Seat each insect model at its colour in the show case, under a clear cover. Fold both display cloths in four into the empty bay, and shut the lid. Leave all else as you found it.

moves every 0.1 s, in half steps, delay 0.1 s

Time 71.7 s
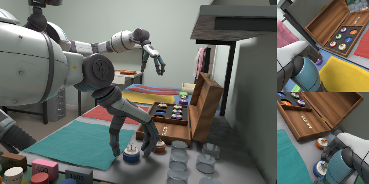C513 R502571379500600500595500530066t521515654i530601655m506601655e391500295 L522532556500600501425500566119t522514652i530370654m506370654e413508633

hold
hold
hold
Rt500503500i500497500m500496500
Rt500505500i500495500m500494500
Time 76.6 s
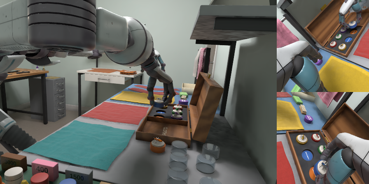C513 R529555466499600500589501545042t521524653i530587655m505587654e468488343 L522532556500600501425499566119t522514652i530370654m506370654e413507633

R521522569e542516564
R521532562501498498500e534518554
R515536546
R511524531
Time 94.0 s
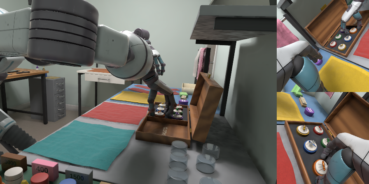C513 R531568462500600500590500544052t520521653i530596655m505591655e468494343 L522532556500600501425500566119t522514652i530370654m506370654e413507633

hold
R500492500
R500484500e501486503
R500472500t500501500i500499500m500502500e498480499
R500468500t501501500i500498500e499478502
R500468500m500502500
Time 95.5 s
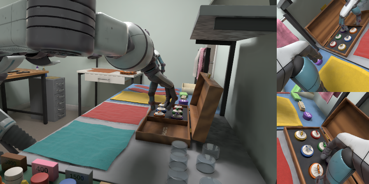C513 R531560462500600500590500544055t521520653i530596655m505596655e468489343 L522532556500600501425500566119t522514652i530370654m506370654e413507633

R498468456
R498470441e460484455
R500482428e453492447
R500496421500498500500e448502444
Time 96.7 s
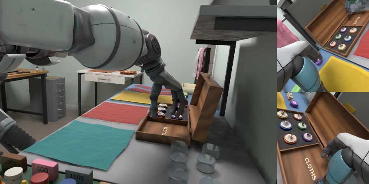C513 R531555419500600500589500545066t521515653i530601655m505601655e440489316 L522532556500600501425500566119t522514652i530370654m506370654e413507633

R499498418e444508465
R499502418e448508470
R501502419e450504474
R501500419 Le497496501
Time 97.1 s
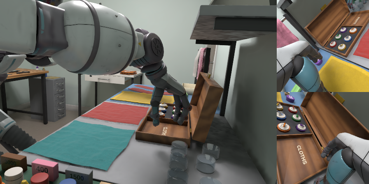C513 R530555402500600500589500545066t521515653i530601655m505601655e429491309 L522532556500600501425500567119t522514652i530370654m506370654e413508633

R499502418
R499504415
R502498417500498500500e453502481 Le499500502
R499502418e454502482
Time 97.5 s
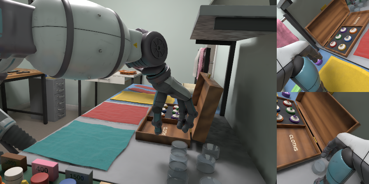C513 R530555386500600500589500546066t521515653i530601655m505601655e419493304 L522532556500600501425500567119t522514652i530370654m506370654e413507633

R499500418e458504484
R499500418e461506486
R500502416e463506487
R501504419
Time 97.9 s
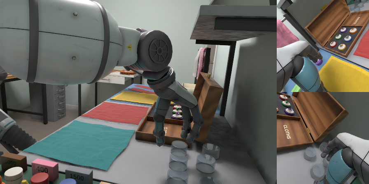C513 R530555369500600500589500546066t521515653i530601655m505601655e410494300 L522532556500600501425500566119t522514652i530370654m506370654e413507633

R499512425
R499516437
R499516454
R500510471
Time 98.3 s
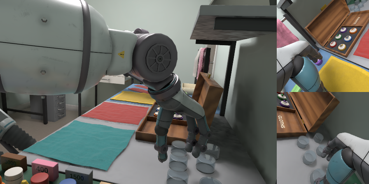C513 R530557355500600500589500546066t521515653i530601655m505601655e404495298 L522532556500600501425500566119t522514652i530370654m506370654e413507633

hold
R501502498
hold
hold
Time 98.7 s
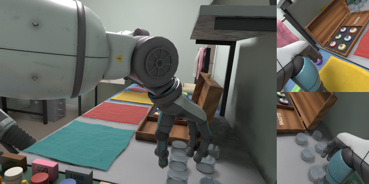C513 R530558353500600500589500546066t521515653i530601655m505601655e403496298 L522532556500600501425500566119t522514652i530370654m506370654e413507633

hold
R498506499
R498512499
R500522500
R500526500
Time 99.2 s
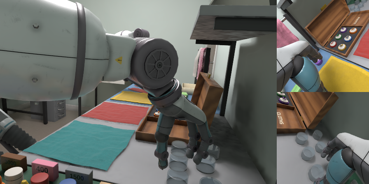C513 R530560353500600500589500546066t521515653i530601655m505601655e403496298 L522532556500600501425500566119t522514652i530370654m506370654e413507633

R500532500
R500534500
R500534500
R500530500
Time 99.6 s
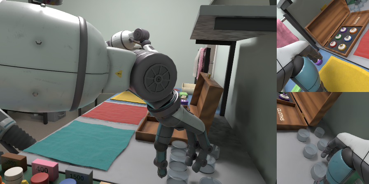C513 R530566353500600500589500546066t521515653i530601655m505601655e403498298 L522532556500600501425500566119t522514652i530370654m506370654e413507633

R500524500e500500500
R500516500e500498500
R500506500e500498500
Re498496499
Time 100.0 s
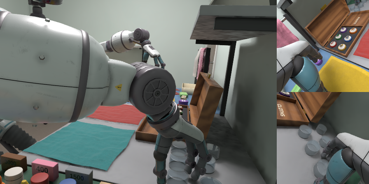C513 R530570353500600500589500546066t521515653i530601655m505601655e404498298 L522532556500600501425500566119t522514652i530370654m506370654e413507633

hold
R500500500
hold
hold
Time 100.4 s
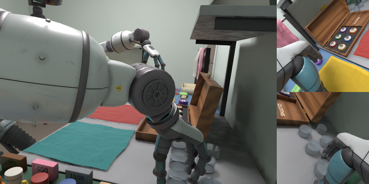C513 R530571353500600500589500546066t521515653i530601655m505601655e404498298 L522532556500600501425500566119t522514652i530370654m506370654e413507633

hold
Rt500506500i500497500m500496500
Rt500507500i500495500m500495500
Ri500495500m500495500
Rt500504500i500495500m500495500
Rt500504500i500494500m500495500
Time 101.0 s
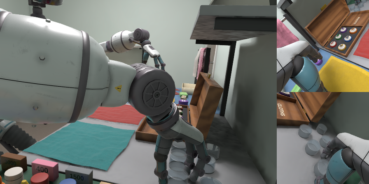C513 R530571353500600500589500546055t521521653i530596655m505597655e404498298 L522532556500600501425500566119t522514652i530370654m506370654e413507633

Ri500494500m500495500
Rt500504500i500494500m500495500
Rt500504500i500494500m500495500
Rt500499500i500499500m500495500
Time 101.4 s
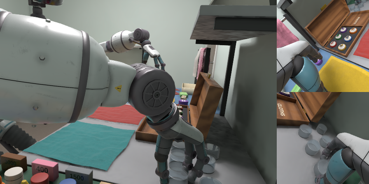C513 R530571353500600500589500546045t521524653i530590655m505590655e404498298 L522532556500600501425500566119t522514652i530370654m506370654e413507633

Rm500494500
Rt501505499i500496499m500500499
Rt501511499i500493499m500500499
Rt501512498
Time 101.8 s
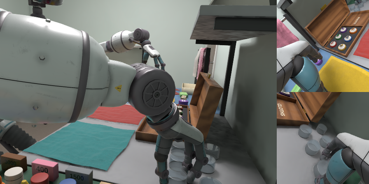C513 R530571353500600500589500546044t521523653i530588655m505586655e404498298 L522532556500600501425500566119t522514652i530370654m506370654e413507633

Rm501498500
Ri499493498m501497499
Rt500508499
hold
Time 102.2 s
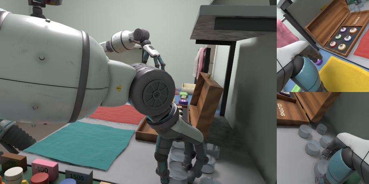C513 R530571353500600500589500546042t522525653i530588655m506588655e404498298 L522532556500600501425500566119t522514652i530370654m506370654e413507633

hold
R500486500
R499472502
R500452507
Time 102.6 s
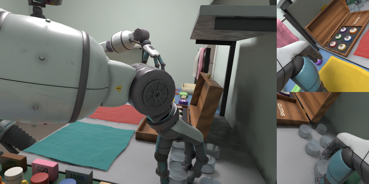C513 R530570353500600500589500546042t521525653i530587654m506587654e404498298 L522532556500600501425500566119t522514652i530370654m506370654e413507633

R499444516500502500500
R500446540500506500500
R497458563500510500500
R499470578499512502500
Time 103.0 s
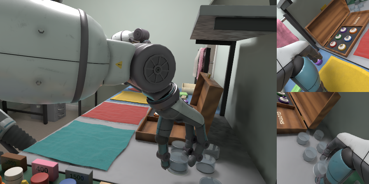C513 R530560356500600500590500545042t521525653i530587654m506587654e403496298 L522532556500600501425500567119t522514652i530370654m506370654e413507633

R502476580500512500500e534484510
R502484583500514500500e537484513
R502490583500516500500e543484514
R501494585500516500500
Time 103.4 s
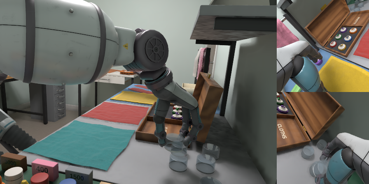C513 R530555372500600500593500536042t521525653i530587654m506587654e410493300 L522532556500600501425500566119t522514652i530370654m506370654e413507633

R502496583500516500500
R504492584500516500500
R501494585500516500500
R501494585500516500500e564486533
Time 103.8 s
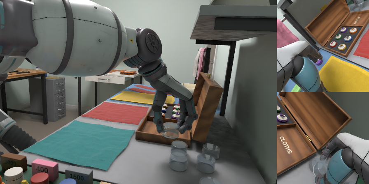C513 R530554389500600500597500525042t521525653i530587654m506587654e420491304 L522532556500600501425500566119t522514652i530370654m506370654e413508633

R504494584500516500500e567480537
R512494583500518500500
R519498580500518500500
R526498580500520500500
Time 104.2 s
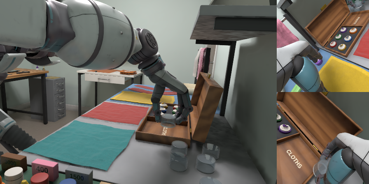C513 R531553406500600500599500514042t521525653i530587654m506587654e433488311 L522532556500600501425500566119t522514652i530370654m506370654e413507633

R529496579500520500500e582488561
R529498579500520500500e580486565
R529498579498520499500e576482567
R529496579498520499500e576486574
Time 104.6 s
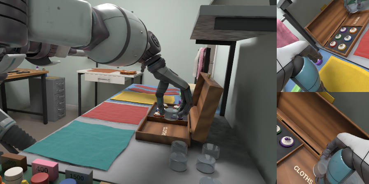C513 R537552422499600500600501500042t521525653i530587654m506587654e449486323 L522532556500600501425499566119t522514652i530370654m506370654e413507633

R529496579499520497500e572488576
R529502579500516500500e567498576
R530502578500512500500e560496573
R532500579500510500500e557498576
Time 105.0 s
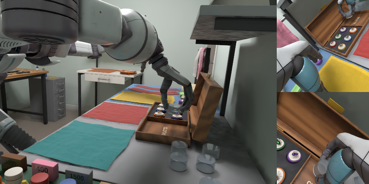C513 R542552438500600500599500486042t521525653i530587654m506587654e463485338 L522532556500600501425499566119t522514652i530370654m506370654e413507633

R529504576499508497500e554498579
R524518569498506499500e546510569
R521526555499504497500e534512554
R515534536e523518537
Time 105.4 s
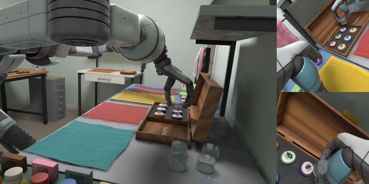C513 R548553453500600500598500480042t521525653i530587654m506587654e474484353 L522532556500600501425500566119t522514652i530370654m506370654e413507633

R507530522e513512520
R503518509e507508512
hold
hold
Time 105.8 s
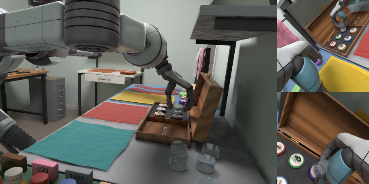C513 R550559458500600500598500479042t521525653i530587654m506587654e477487359 L522532556500600501425500567119t522514652i530370654m506370654e413507633

hold
hold
R501502503
R501506506
R501512506
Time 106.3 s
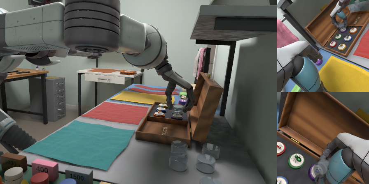C513 R550559459501600500598499480042t521525653i530587654m506587654e477487359 L522532556500600501425500566119t522514652i530370654m506370654e413507633

R501516503
R500516500
R500514500502502501500
hold
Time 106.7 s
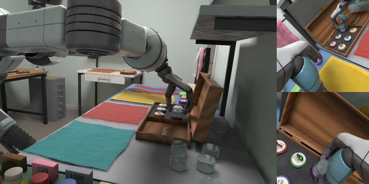C513 R551562459501600500598499479042t521525653i530587654m506587654e478489359 L522532556500600501425500566119t522514652i530370654m506370654e413507633

R500502500500500500500
hold
hold
hold
R500502500
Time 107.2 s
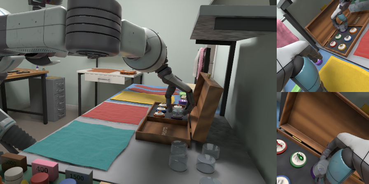C513 R551563459500600500598500479042t521525653i530587654m506587654e478490359 L522532556500600501425500566119t522514652i530370654m506370654e413507633

R501504498
R501506498
R501506498
R500508500
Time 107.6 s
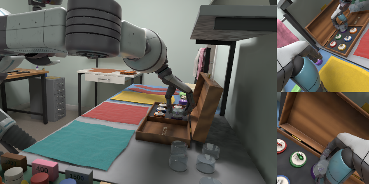C513 R551564459500600500598500479042t521525653i530587654m506587654e478490359 L522532556500600501425500566119t522514652i530370654m506370654e413507633

R500508500
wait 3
R500508500
R500510500
R500512500t500510499i500495500m499498500
hold
